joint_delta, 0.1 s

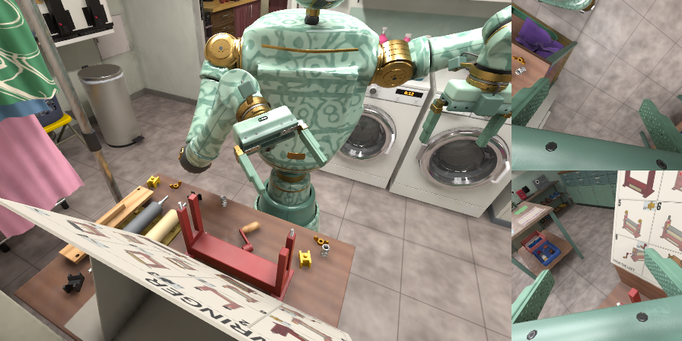R joints 48 12 -28 129 58 -102 -120, 520 -38 330, 77 54 -34, 52 -84 -16, 110. L joints 163 68 -135 127 155 -113 88, 339 317 310, 0 0 -100, 0 100 0, 110. Torso joints 338. Base. Camera 868 -63 619, -77 -8 -64, -11 99 1

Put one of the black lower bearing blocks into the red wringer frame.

R513539549528609422588500 L501499500500501500500500 B500500500
